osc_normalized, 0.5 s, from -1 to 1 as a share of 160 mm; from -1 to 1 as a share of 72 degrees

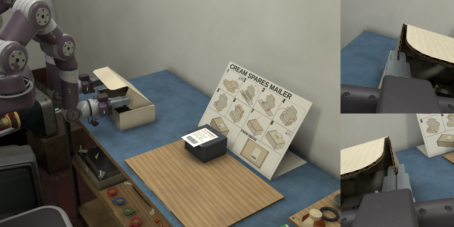R 490 -101 888, 100 -7 0, -7 -100 -7, 5. L 489 114 890, 100 8 0, 8 -99 8, 2. Base. Camera -87 -1448 1673, 44 75 -50, 87 -50 1

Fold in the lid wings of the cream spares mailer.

[-0.002, -0.002, 0.001, 0.000, 0.000, 0.000, 0.99, -0.030, 0.034, 0.005, 0.002, 0.014, -0.078, 0.45, 0.000, 0.000, 0.000]
